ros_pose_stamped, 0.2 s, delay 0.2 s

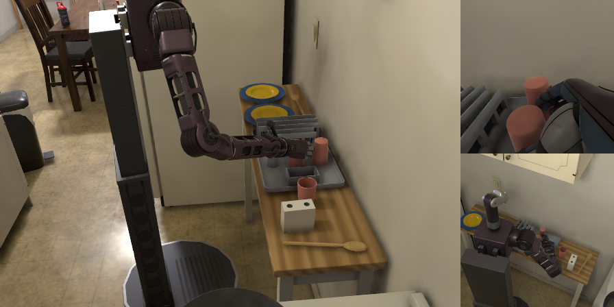R 460 -157 84, 31 73 -61, 93 -37 3, 68, tips 13 -1 104, 17 80 106, 3 80 106, -10 80 102, -23 79 90. Base. Camera -74 -1303 871, 21 82 -54, 96 -27 -4
pose: {position: {x: 0.4602, y: -0.1571, z: 0.0842}, orientation: {x: -0.740, y: -0.508, z: -0.373, w: 0.235}}
gripper: {position: 0.0679}
thumb: {thumb_x: 0.0129, thumb_y: -0.0008, thumb_z: 0.1044}
index: {index_x: 0.0175, index_y: 0.0796, index_z: 0.1057}
middle: {middle_x: 0.0034, middle_y: 0.0797, middle_z: 0.1056}
ring: {ring_x: -0.0104, ring_y: 0.0795, ring_z: 0.1022}
little: {little_x: -0.0229, little_y: 0.0792, little_z: 0.0898}
base: {forward: 0.0000, left: 0.0000, turn_left: 0.000}

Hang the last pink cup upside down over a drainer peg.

pose: {position: {x: 0.4499, y: -0.1870, z: 0.1553}, orientation: {x: -0.761, y: -0.488, z: -0.306, w: 0.299}}
gripper: {position: 0.0738}
thumb: {thumb_x: 0.0124, thumb_y: -0.0036, thumb_z: 0.1044}
index: {index_x: 0.0180, index_y: 0.0827, index_z: 0.1056}
middle: {middle_x: 0.0034, middle_y: 0.0827, middle_z: 0.1055}
ring: {ring_x: -0.0104, ring_y: 0.0833, ring_z: 0.1021}
little: {little_x: -0.0232, little_y: 0.0834, little_z: 0.0881}
base: {forward: -0.0001, left: 0.0003, turn_left: 0.000}
